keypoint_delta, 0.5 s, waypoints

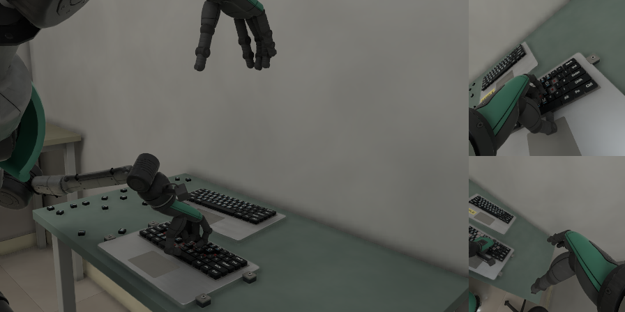R -9 47 745, 0 100 0, 72 0 69, 96, tips 15 -12 123, 21 106 124, 4 106 125, -13 107 122, -28 104 102. L -92 477 915, 1 99 -10, -71 -7 -70, 29, tips 16 -17 107, 16 -78 108, 6 -44 74, -10 -40 66, -21 -39 60. Base. Camera 500, 1 26 96, 100 -2 0

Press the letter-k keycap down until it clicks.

R500500500 L497527506496492475502500481t500500500i500500500m500500500r500499499l499500499 B500500500
